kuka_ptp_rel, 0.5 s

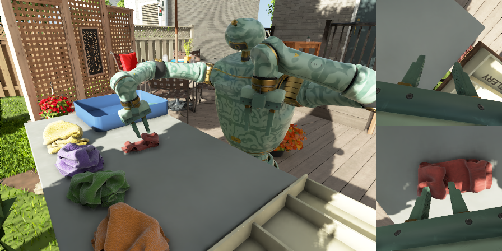R joints 118 13 -104 56 -105 120 -86, 618 -115 862, -28 2 -96, 96 -7 -28, 32. L joints 135 65 -90 120 160 -131 127, 444 288 972, 0 0 -100, -35 94 0, 50. Torso joints 153. Base. Camera 975 620 1232, -58 -72 -39, -78 62 1

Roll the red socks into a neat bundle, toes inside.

R: PTP_REL {A1 2.65, A2 8.86, A3 5.09, A4 21.83, A5 -4.57, A6 -8.70, A7 18.64}
R: GRIP(41.9)
L: PTP_REL {A1 0.06, A2 0.00, A3 0.00, A4 0.05, A5 0.05, A6 -0.02, A7 0.07}
